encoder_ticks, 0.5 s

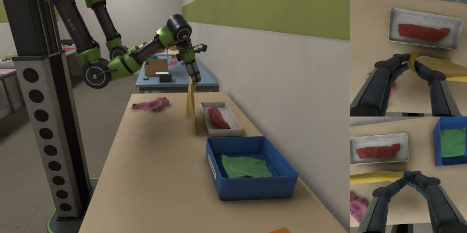R joints -1 11 113 40 -99 99, 580 -142 283, 36 0 -93, 0 -100 0, 0, tips 0 -4 143, 12 -2 144, -12 4 146. L joints -3 12 104 39 -93 96, 598 129 239, 33 0 -94, 1 -100 0, 0, tips 0 8 145, 12 -4 146, -12 -2 148. Torso joints 732. Base. Camera 442 -1074 524, 5 91 -40, 100 -5 0
2035,2174,3330,2503,925,3169,0,0,-4,143,12,-2,144,-12,4,146,2017,2186,3228,2493,990,3143,0,0,8,145,12,-4,146,-12,-2,148,732,0,0,2048

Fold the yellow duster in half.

2032,2052,3387,2505,915,3182,0,0,20,128,12,-19,134,-12,-17,135,2012,2087,3274,2495,979,3153,0,0,-20,128,12,18,134,-12,22,133,732,0,0,2048
